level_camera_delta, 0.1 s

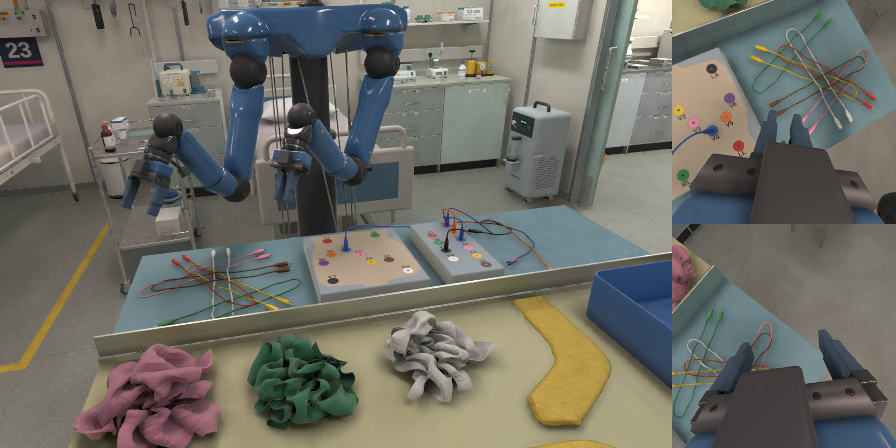R -519 433 1065, -31 80 -52, -86 0 51, 94. L -155 435 1112, -24 82 -51, -91 0 42, 21. Base. Camera 630, -1 42 91, 100 3 0

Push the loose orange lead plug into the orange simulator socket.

R500509500 L500509500500500500500 B500500500
